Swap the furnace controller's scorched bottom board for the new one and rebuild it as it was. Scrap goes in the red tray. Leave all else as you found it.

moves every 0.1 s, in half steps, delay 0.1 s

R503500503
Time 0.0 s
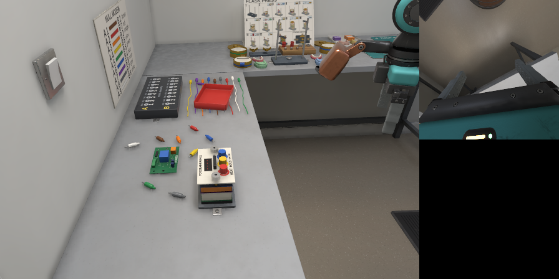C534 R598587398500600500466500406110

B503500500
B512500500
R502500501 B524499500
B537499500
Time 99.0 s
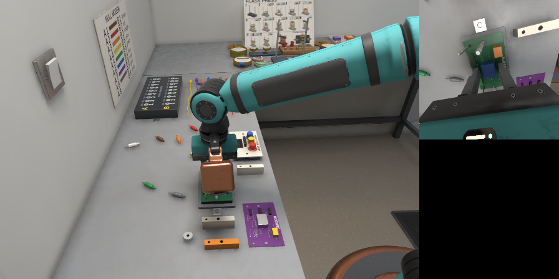C534 R501633402500600500600500504041

R507454504500532500500
R512458508500542500500
R518462510500548500484
R524468512500550500500
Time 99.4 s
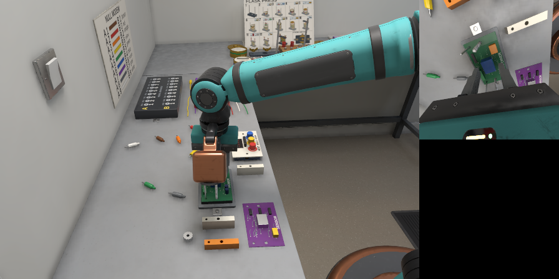C534 R502626402500600500599500484029

R529474515500550500500
R532482517500550500500
R536486520500550500500
R536492520502552501500
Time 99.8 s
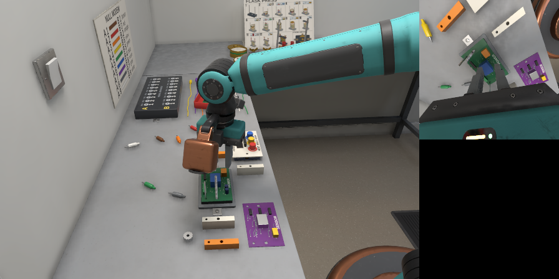C534 R506623405500600500592500461025

R537496521502552501500
R537500521500550500500
R537502521500550500500
R537504521500550500500
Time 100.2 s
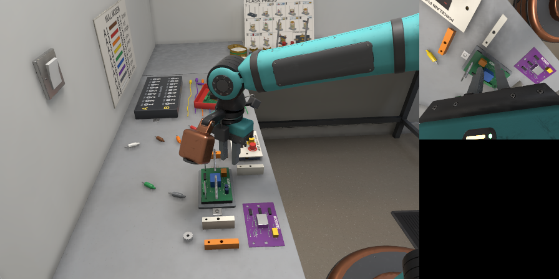C534 R511623408500600500578500438025

R536506520500550500500
R537508519500550500500
R536510520500550500500
R536512520502550501500
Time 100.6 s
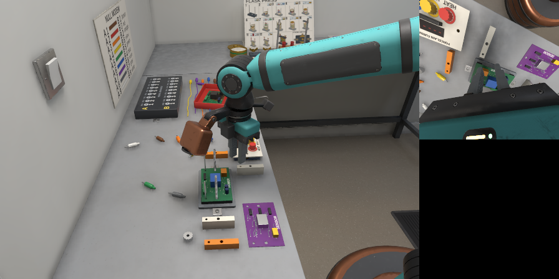C534 R517624412500600500556500417025

R534512519502550501500
R532516517500550500500
R532518517500550500500
R528520516500550500500
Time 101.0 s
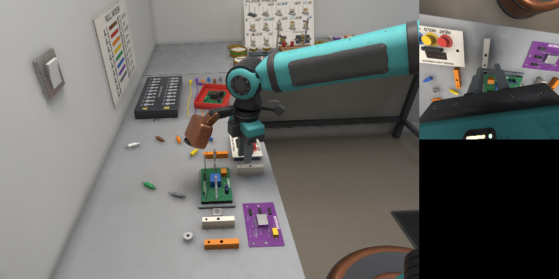C534 R522626414500600500534500406025

R525522514501548498500
R521522510501540498500
R513520506500532500500
hold
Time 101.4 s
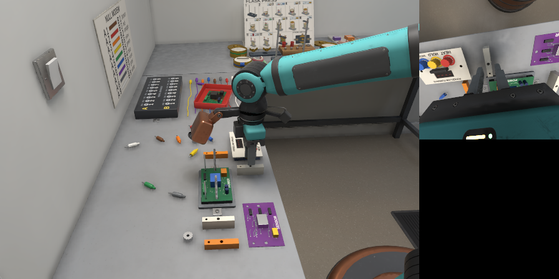C534 R525631417500600500508500400025

R504504501502510501500
R503500500
hold
hold
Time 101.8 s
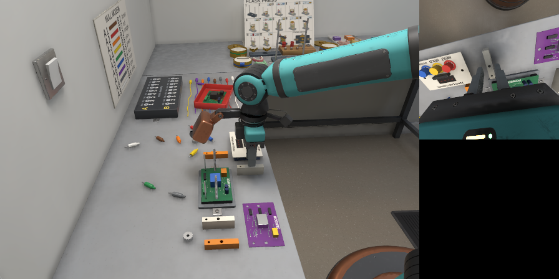C534 R526631417500600500504500400025

hold
R501514498
R504528498
R504540498
R503538500
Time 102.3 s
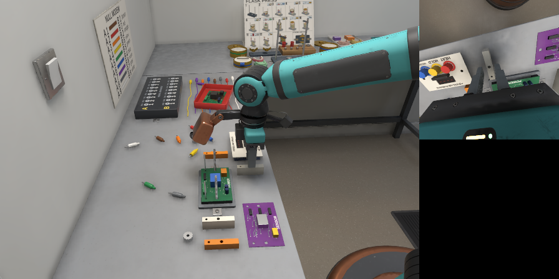C534 R526634417500600500504500400025

R501526498
R501514498
hold
hold
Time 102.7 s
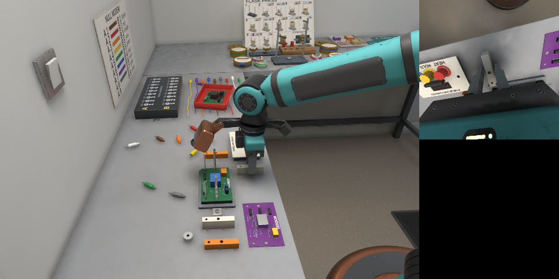C534 R526638417500600500504500400025

hold
R502498501500500500484
hold
hold
R501498498
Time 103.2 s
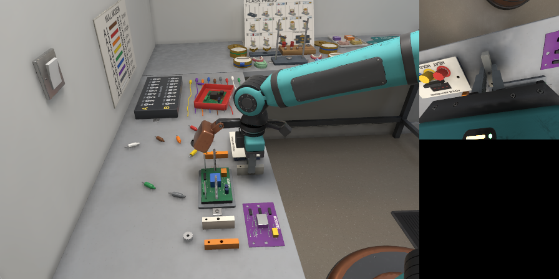C534 R526638417500600500504500400013

R501494498
R501478498500500500496
R501456498500500500504
R497426497
R491404498
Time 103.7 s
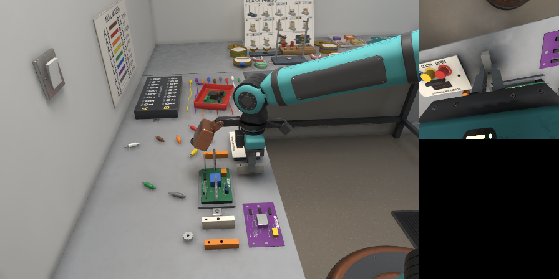C534 R526636417500600500504500400013

R474388496
R457386497
R433396495
R415416495
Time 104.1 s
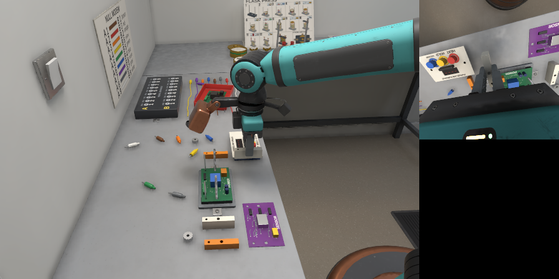C534 R523621417500600500504500400013

R400444493
R396472492
R413500494
R437518496
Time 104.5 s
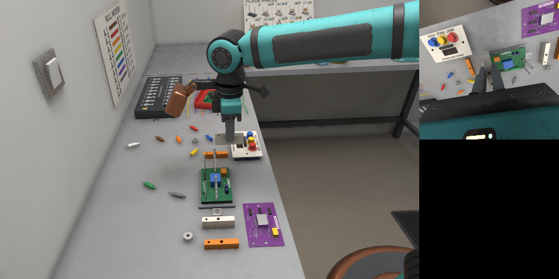C534 R509610416500600500504500400013

R466520497
hold
hold
hold
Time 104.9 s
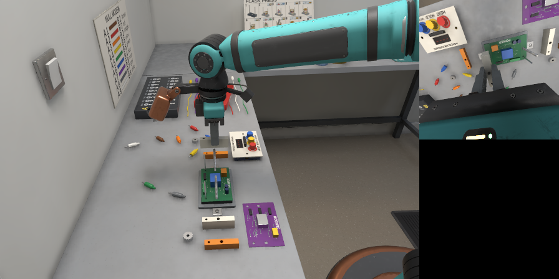C534 R501613415500600500504500400013

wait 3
R503500500
R503502500
R504508498
R504510498
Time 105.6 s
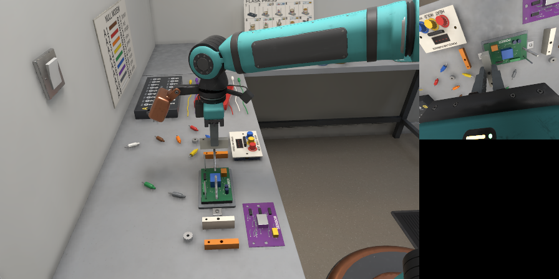C534 R501614415500600500504500400013

R503514500
R503512500
hold
R501504498
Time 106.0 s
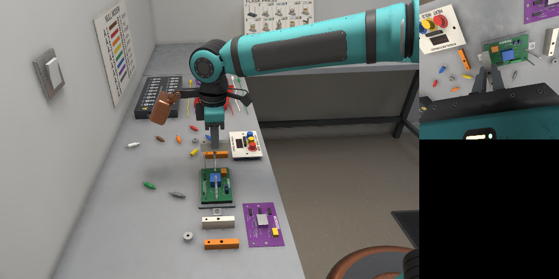C534 R501616415500600500504500400013

hold
hold
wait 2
R501516498
R501538498
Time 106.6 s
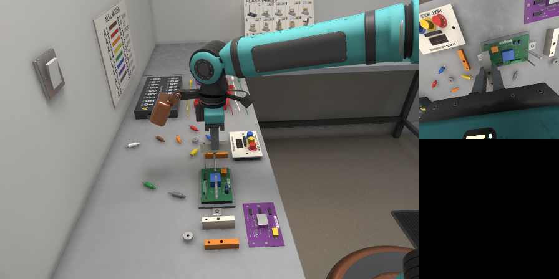C534 R501617415500600500504500400013

R503566500
R502582501
R503580500
R501566498
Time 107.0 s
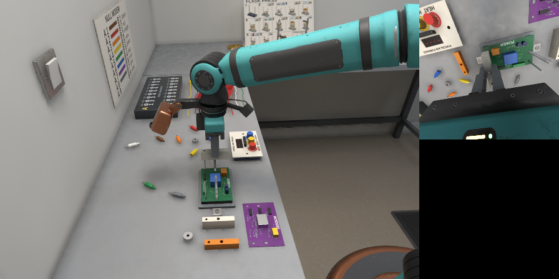C534 R501625415500600500504500400013

R501542498
hold
hold
hold
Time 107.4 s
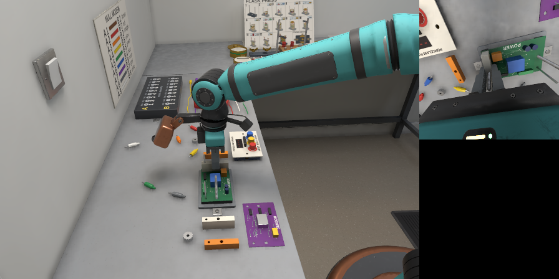C534 R501634415500600500504500400013

hold
hold
R501498498500500500512
hold
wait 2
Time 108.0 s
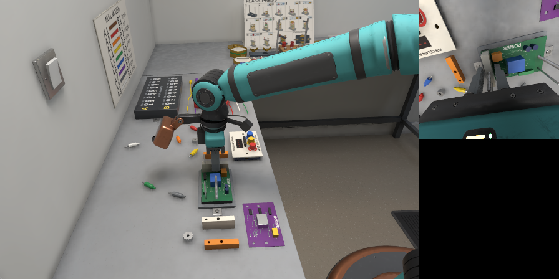C534 R501634415500600500504500400025

R503494500
R503472500
R503446500
R501408498
R501380493
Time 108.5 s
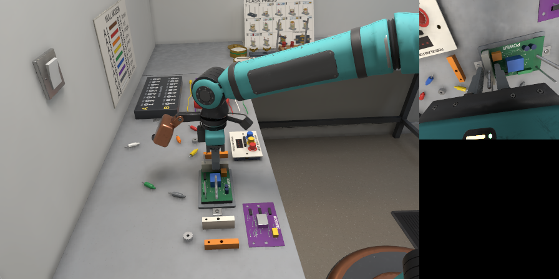C534 R501631415500600500504500400025

R502370470
R504376440
R506412405
R506450376
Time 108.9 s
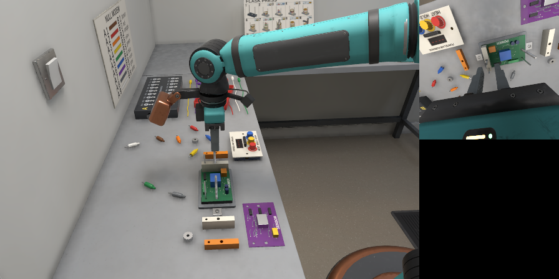C534 R501611411500600500504500400025

R507494361
R508524356
R510550360
R509570367
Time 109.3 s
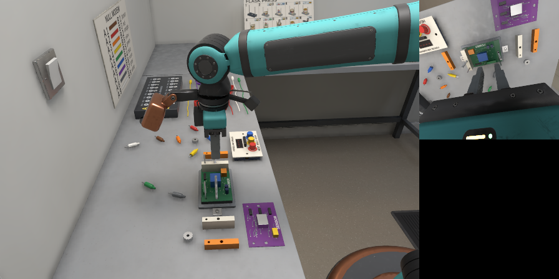C534 R502609390500600501504501400025

R508588383
R506600402
R505596433
R504584461
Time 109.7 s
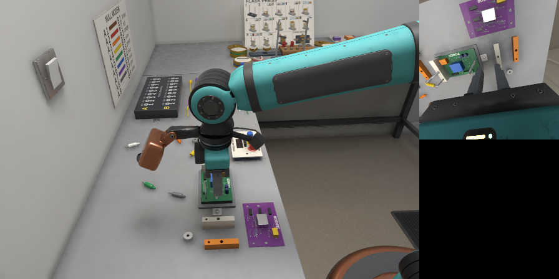C534 R502622372500600501504501400025

R503554484
hold
hold
hold
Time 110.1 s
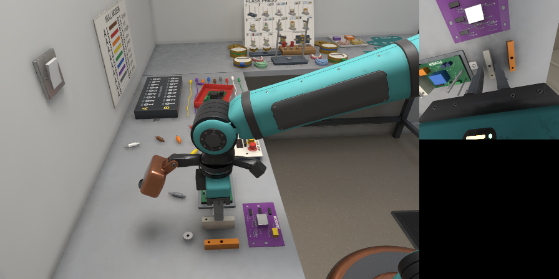C534 R502631369500600500504500400025

hold
R503514500
R503528500
R503540500
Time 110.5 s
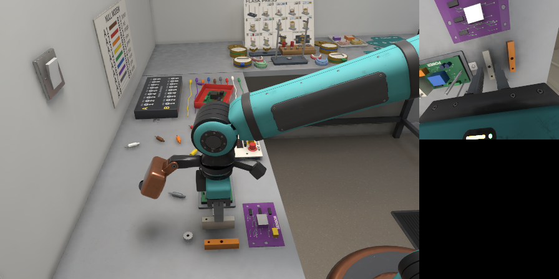C534 R503632369500600500504500400025

R501538498
R501528498
hold
hold
